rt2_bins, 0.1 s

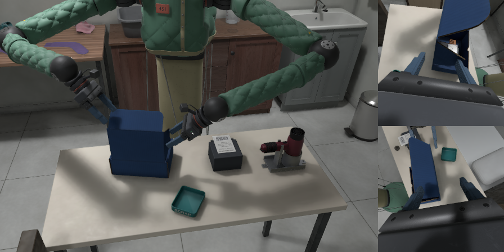R 749 -156 306, 12 65 -75, 99 -1 15, 89. L 722 60 195, 2 -76 -64, -100 -1 -2, 75. Base. Camera 1678 204 964, -80 -7 -60, -9 100 0

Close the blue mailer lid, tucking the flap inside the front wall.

0 127 141 126 128 127 128 49 130 128 126 128 129 135 82 128 128 128
